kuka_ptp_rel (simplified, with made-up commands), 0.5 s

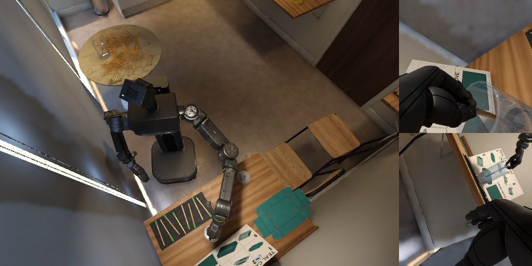R joints -45 24 0 135 -134 34 124, 301 -171 797, 45 4 -89, 56 77 32, 81, tips 13 -10 103, 18 89 104, 3 90 105, -11 90 102, -24 88 86. L joints 77 39 -67 65 78 -54 -19, 705 241 1011, 20 7 -98, -78 61 -12, 0, tips 13 -36 104, 19 -46 105, 6 -49 106, -8 -34 50, -17 -31 47. Torso joints 725. Base. Camera 676 181 2205, -42 5 -91, 13 99 0

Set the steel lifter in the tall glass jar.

R: PTP_REL {A1 0.10, A2 -0.03, A3 -0.02, A4 -0.03, A5 -0.05, A6 0.10, A7 0.05}
L: PTP_REL {A1 -0.08, A2 -0.10, A3 0.05, A4 -0.27, A5 0.07, A6 0.07, A7 -0.23}
L: GRIP(4.3)
L: SET_thumb({thumb_x 0.3, thumb_y 6.2, thumb_z 1.1})
L: SET_index({index_x 0.1, index_y -2.9, index_z 0.1})
L: SET_middle({middle_x 0.2, middle_y -5.6, middle_z 1.2})
